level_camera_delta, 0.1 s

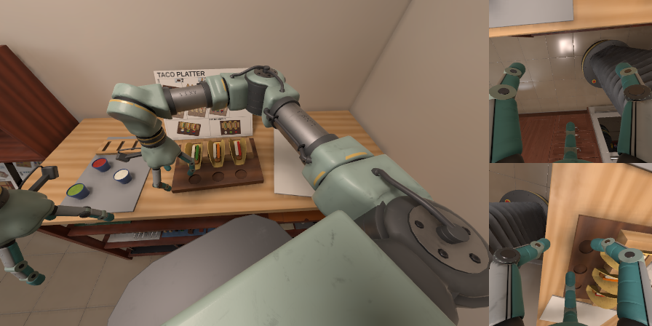R -216 420 295, 1 100 1, 23 -1 97, 71, tips 0 -44 147, 38 22 147, -38 22 147. L -398 386 109, 0 100 0, 88 0 48, 142, tips 0 82 147, 71 -41 147, -71 -41 147. Base. Head -29 50. Camera 554, 0 77 64, 100 0 0

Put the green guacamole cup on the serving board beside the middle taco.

R492508489500500501499t500501500i501500500m500500500 L500500500500500500500 B500500500
